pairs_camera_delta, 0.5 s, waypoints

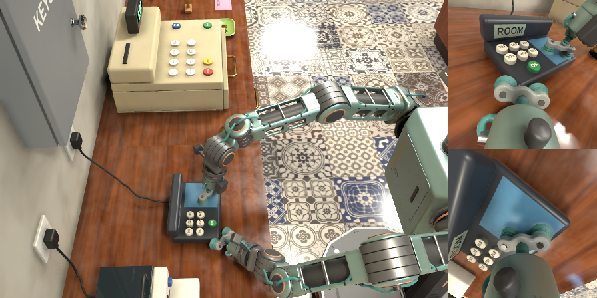R -51 143 1322, -20 72 66, 62 -43 65, 0. L -15 245 1239, -68 -25 69, 68 -56 47, 0. Camera 1125, -1 -65 -76

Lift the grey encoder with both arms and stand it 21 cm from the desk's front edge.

R: position x=+0 y=+5 z=+4 rotation rx=-0.8 ry=-1.7 rz=+0.1 grip=+40 | L: position x=+1 y=+2 z=+2 grip=+40
